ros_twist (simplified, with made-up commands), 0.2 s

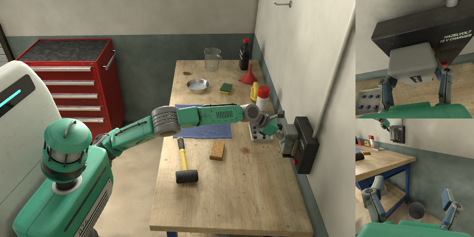R 432 -239 97, 71 69 -12, 68 -72 -12, 116. L 785 486 232, 81 17 -55, 21 -98 1, 74. Base. Camera 630 -529 1057, -25 76 -61, 96 28 -4

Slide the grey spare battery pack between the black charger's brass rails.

right_twist: {linear: {x: -0.002, y: -0.001, z: 0.001}, angular: {x: 0.00, y: 0.00, z: 0.00}}
right_gripper: {position: 0.116}
left_twist: {linear: {x: 0.009, y: -0.002, z: -0.039}, angular: {x: 0.00, y: 0.00, z: 0.00}}
left_gripper: {position: 0.065}
cmd_vel: {linear: {x: 0.000, y: 0.000}, angular: {z: 0.00}}
